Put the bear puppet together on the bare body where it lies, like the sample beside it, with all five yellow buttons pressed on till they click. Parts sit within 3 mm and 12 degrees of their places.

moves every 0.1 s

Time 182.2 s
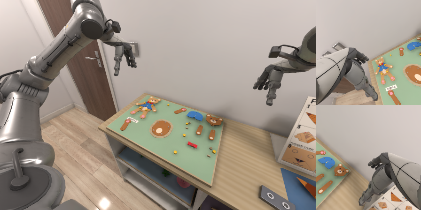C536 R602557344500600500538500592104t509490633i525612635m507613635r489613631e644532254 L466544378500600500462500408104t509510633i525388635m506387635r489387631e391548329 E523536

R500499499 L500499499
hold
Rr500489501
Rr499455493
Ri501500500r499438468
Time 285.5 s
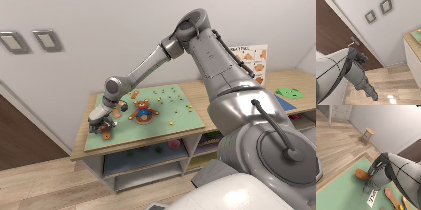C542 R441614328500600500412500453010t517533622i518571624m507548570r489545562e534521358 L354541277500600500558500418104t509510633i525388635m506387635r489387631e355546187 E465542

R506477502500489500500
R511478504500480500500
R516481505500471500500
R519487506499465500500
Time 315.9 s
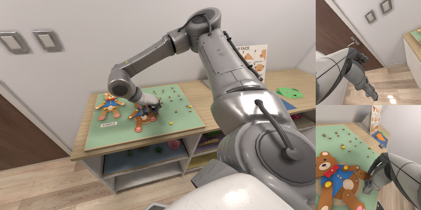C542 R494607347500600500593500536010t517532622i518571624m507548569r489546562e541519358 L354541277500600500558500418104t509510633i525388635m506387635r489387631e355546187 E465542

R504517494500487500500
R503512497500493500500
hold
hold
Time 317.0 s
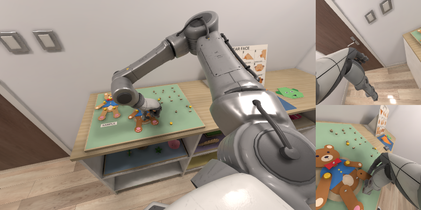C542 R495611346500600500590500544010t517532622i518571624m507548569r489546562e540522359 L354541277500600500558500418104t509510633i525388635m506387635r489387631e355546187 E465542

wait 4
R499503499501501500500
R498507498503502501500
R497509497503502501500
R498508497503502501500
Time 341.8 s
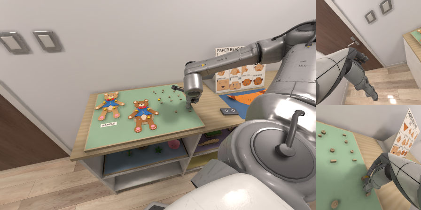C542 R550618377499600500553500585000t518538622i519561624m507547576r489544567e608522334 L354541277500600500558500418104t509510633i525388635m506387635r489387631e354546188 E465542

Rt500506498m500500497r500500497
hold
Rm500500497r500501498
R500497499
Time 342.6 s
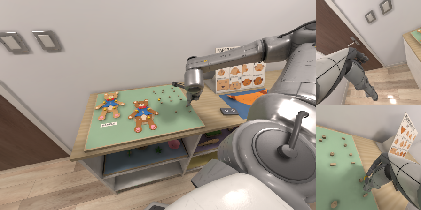C542 R549613376499600500553500585000t518539623i519561624m507548571r489545563e610521332 L354541277500600500558500418104t509510633i525388635m506387635r489387631e354546187 E465542

R484476492500502500500m500500502
R469478487500503500500i501497499r500499501e475488518
R456484483500505499500e457486531
R445490479500506499500e441488539
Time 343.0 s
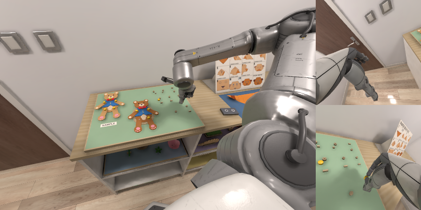C542 R538605372499600500556500583000t518539623i519561624m507548572r489544564e601517338 L354541277500600500558500418104t509510633i525388635m506387635r489387631e354546188 E465542

R440497476500506500500e431491540
R439500475500506500500t500505498i500495498
R440500475499506500500t500505498r500501500
R439499475499507500500t500505498m500500499r500501499
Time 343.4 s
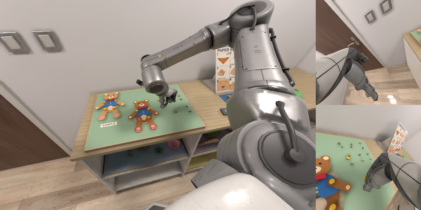C542 R510604361500600500564500576000t518539622i519561624m507548572r489545564e572515353 L354542277500600500558500418104t509510633i525388635m506387635r489387631e355546187 E465542

R439500476499507500500t500505498e423502516
R442501477500506500500t500505498m500500499r500500499e427503509
R447502478500505501500t500505498m500500499e436505504
R458507482500504501500
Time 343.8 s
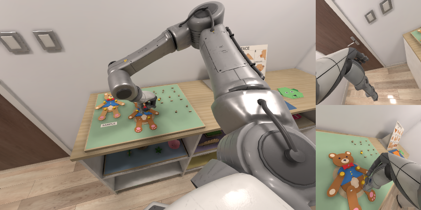C542 R486605351501600501571499570000t518539622i519561625m507548571r489545563e541516357 L354542277500600500558500418104t509510633i525388635m506387635r489387631e355546187 E465542

R469513487499503501500
R481515492
R490513496
R497507498t500504499
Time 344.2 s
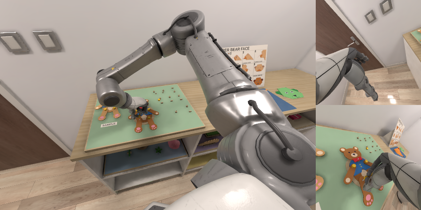C542 R478611348501600500572500569000t518539622i519561625m507548571r489545563e529521357 L354542277500600500558500418104t509510633i525388635m506387635r489387631e355546187 E465542

Rt500503499i501496498m500500501
Rt500503499m500500502r500500501
Rt500503499
Rt500503499r500500502
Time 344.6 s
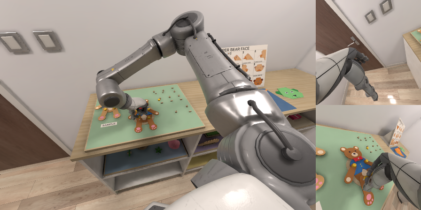C542 R478611348500600500572500569000t518539622i519561624m507548573r489545564e528521357 L354542277500600500558500418104t509510633i525388635m506387635r489387631e355546187 E465542

hold
R502500500
R502500501
hold
R502499500
hold
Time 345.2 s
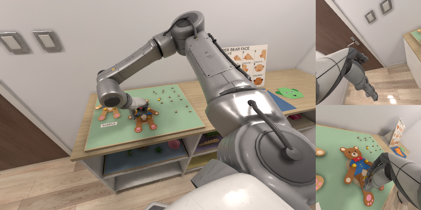C542 R479611348500600500572500569000t518539622i519561624m507548573r489545565e529521358 L354542277500600500558500418104t509510633i525388635m506387635r489387631e355546187 E465542

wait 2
Rt499503499m500500501
Rt499503499
Rt499503499
Rt499503499
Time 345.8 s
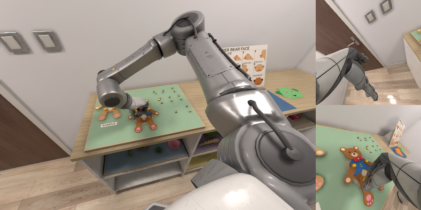C542 R479611348500600500572500569000t518539622i519561624m507548573r489545565e529521358 L354542277500600500558500418104t509510633i525388635m506387635r489387631e355546187 E465542

Rt499504499
R501500500t499504499
R502503499501501500500t499504499
R503506499t499503499
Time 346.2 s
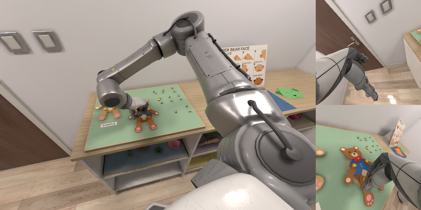C542 R479612348500600500573500569000t518539623i519561624m507548573r489545565e529522358 L354542277500600500558500418104t509510633i525388635m506387635r489387631e355546187 E465542

R503507499t499503499
R502507500t499504499
R501507500t499504499
R501506500t499504498
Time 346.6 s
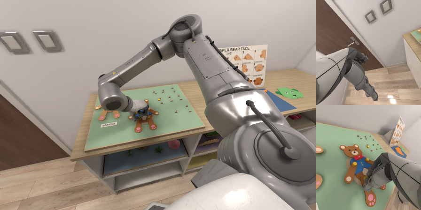C542 R479615348500600501573499568000t518539623i519561624m507548573r489545565e528524358 L354542277500600500558500418104t509510633i525388635m506387635r489387631e355546187 E465542

Rt499504498
Rt499504498
Rt499504499
Rt499504499
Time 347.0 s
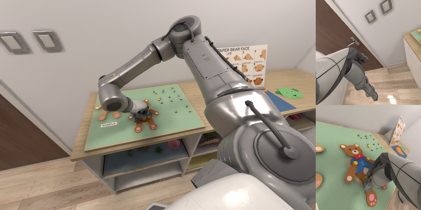C542 R479616348500600501573499568000t518539623i519561624m507548573r489545565e528524358 L354542277500600500558500418104t509510633i525388635m506387635r489387631e355546187 E465542

Rt499504499
Rt499504499
Rt499503499i500497499
Rt500501500i500499500
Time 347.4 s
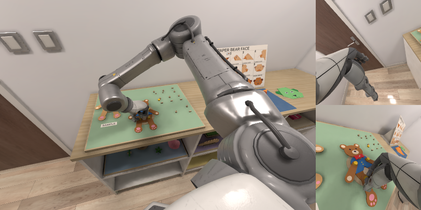C542 R479616348500600501573499568000t518539623i519561624m507548573r489545565e528524358 L354542277500600500558500418104t509510633i525388635m506387635r489387631e355546187 E465542

Rt500499500i500501500
hold
Rt500498500i500502500
Rt499497500i499504500m500500502r500499502
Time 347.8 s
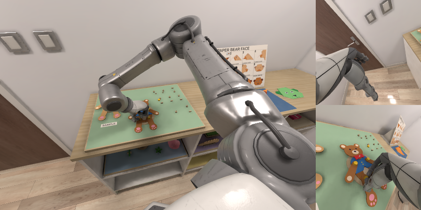C542 R479616348500600501573499568001t518538623i519562624m507548573r489545565e528524358 L354542277500600500558500418104t509510633i525388635m506387635r489387631e355546187 E465542

Rt500498499m500499504r500499504
Rr500499504
Ri500500499m499499503r500499503
R501497500m499500502r500499502
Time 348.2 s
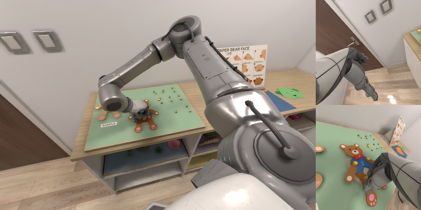C542 R479616348500600501573499568004t517536622i518565624m507546578r489544570e528524358 L354542277500600500558500418104t509510633i525388635m506387635r489387631e355546187 E465542

R501494500m500500502
R502493499m500501502r500500501
R503493498499500501500
hold
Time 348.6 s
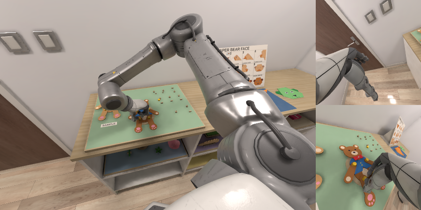C542 R479614348500600500573500568004t517536622i518565624m507547580r489543571e529523358 L354542277500600500558500418104t509510633i525388635m506387635r489387631e355546187 E465542

hold
hold
Rt500503500i500497500
Rt501504500i501495500
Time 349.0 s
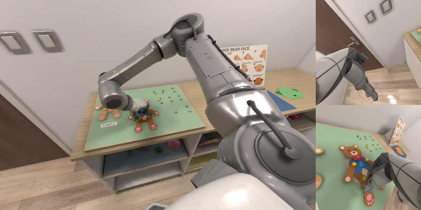C542 R479613348500600500573501568002t518537622i519564624m507547580r489543571e529523358 L354542277500600500558500418104t509510633i525388635m506387635r489387631e355546187 E465542

Rt501504500
Rt501504500i501495500
Rt501504500i500495500
Rt501504500i500495500
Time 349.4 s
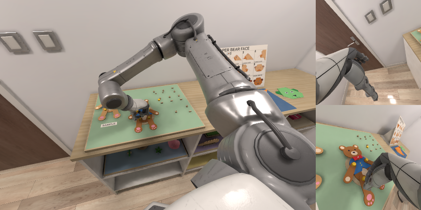C542 R479613348500600500573500568000t518543622i519558624m507547580r489543571e529523358 L354542277500600500558500418104t509510633i525388635m506387635r489387631e355546187 E465542

R501501499t500502500i500499500
R501504499t500505498i501495497m500500499r500500499
R501506500t501512495i502488493m500500497r500500497
R501505500t501513495i502487493m500500496r500500497
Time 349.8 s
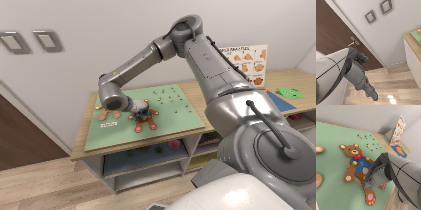C542 R479615348500600500573500568000t519545622i520556623m507547579r489543570e529524358 L354542277500600500558500418104t509510633i525388635m506387635r489387631e355546187 E465542

R502504500t500506498i501494497m500500497r500500497
R502504500t500501500i499499499m500500497r500500497
R502505500t500500499m500500497r500500497
R501506499t502508497i501493497m500500497r500501498
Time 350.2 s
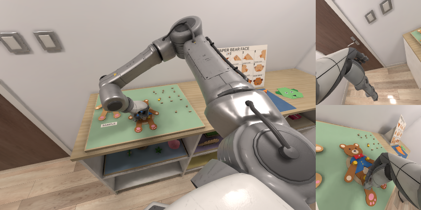C542 R479616348499600500573500568000t519544621i520556622m507547574r489543565e528525359 L354542277500600500558500418104t509510633i525388635m506387635r489387631e355546187 E465542

R501507500t503515494i503486493m500500497r500501498
R501508500t504518493i503484491m500500497r500501498
R502509500t502518493m500500497r500501497
R502511500t502518493m500501497
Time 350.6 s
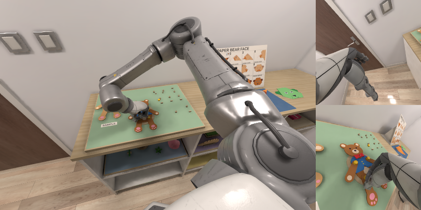C542 R479617348499600500573500568000t519545620i520554621m507547570r489545562e528525359 L354542277500600500558500418104t509510633i525388635m506387635r489387631e355546188 E465542

R502511500t502518493r500501498
Rt502518494r500501498
Rt499496503i499504504m500499512r500498510
Rt500499503i500501504
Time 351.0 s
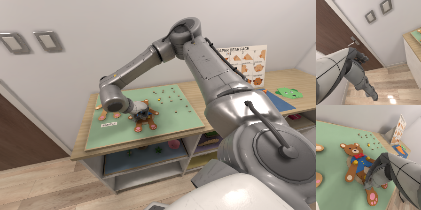C542 R479617348499600501573500568000t519544620i520554620m507547576r489544567e528525359 L354542277500600500558500418104t509510633i525388635m506387635r489387631e355546188 E465542

Ri499501504
R502507500
R502502499
R502494499t499493502i498511503
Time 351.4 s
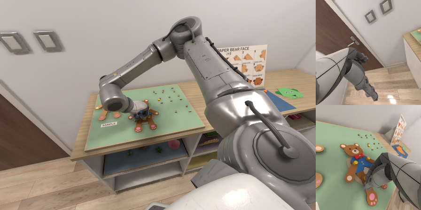C542 R479616348499600500573501568000t518542622i520554622m507547580r489543571e528525359 L354542277500600500558500418104t509510633i525388635m506387635r489387631e355546188 E465542

R502485499t499491501i498515502
R505477503500502500500t499490500i498518500
R508473510500504500500i499508500
R514477521500508501500
